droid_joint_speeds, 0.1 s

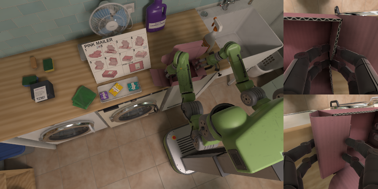R joints -1 -27 85 52 67 -121 -33, 506 -82 967, 17 43 -89, 9 89 45, 56, tips 18 -35 146, 18 37 147, -18 32 146, -18 -34 146. L joints -9 -12 74 47 43 -130 -40, 533 141 934, 11 6 -99, 9 99 7, 0, tips 17 6 147, 18 -7 146, -18 -8 145, -18 5 146. Torso joints 741. Base. Camera 64 549 2021, 34 -14 -93, -34 -94 2

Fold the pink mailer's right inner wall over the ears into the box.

[-0.29, 0.09, -0.01, -0.04, -0.35, -0.01, 0.19, 0.71, 0.000, 0.015, -0.001, 0.000, -0.022, -0.010, 0.000, 0.000, 0.000, 0.000, 0.011, -0.002, 0.01, 0.01, -0.01, 0.00, 0.00, 0.01, -0.01, 1.00, 0.000, 0.000, 0.000, 0.000, 0.000, 0.000, 0.000, 0.000, 0.000, 0.000, 0.000, 0.000, 0.000, 0.000, 0.000, 0.00]
